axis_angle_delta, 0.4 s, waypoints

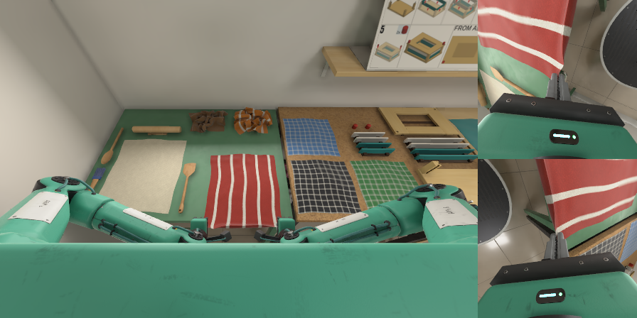R 304 -151 806, 50 -1 -86, 86 -1 50, 3. L 303 126 804, 50 0 -87, -87 0 -50, 3. Base. Head 0 55. Camera 125 0 1506, 57 0 -82, 0 -100 0

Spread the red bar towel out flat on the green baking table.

right position: -0.6 0.0 -0.1; rotation: 0.03 -1.00 0.02 1.4; gripper: 0.4
left position: -0.6 0.0 -0.1; rotation: -0.01 -1.00 0.03 1.6; gripper: 0.4
base: 0.0 0.0 0.0
